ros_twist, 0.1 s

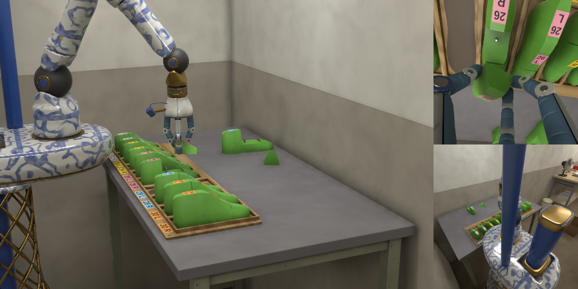R 391 -199 961, 2 3 -100, 32 95 3, 32, tips 0 -45 148, 10 9 147, -9 9 147. Base. Camera -110 -1886 1456, 33 90 -27, 94 -35 -2

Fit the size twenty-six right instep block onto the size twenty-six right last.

twist: {linear: {x: -0.140, y: -0.015, z: 0.003}, angular: {x: 0.01, y: 0.00, z: 0.87}}
gripper: {position: 0.017}
thumb: {thumb_x: 0.000, thumb_y: 0.000, thumb_z: 0.000}
index: {index_x: 0.000, index_y: 0.000, index_z: 0.000}
middle: {middle_x: 0.000, middle_y: 0.000, middle_z: 0.000}
cmd_vel: {linear: {x: 0.000, y: 0.000}, angular: {z: 0.00}}
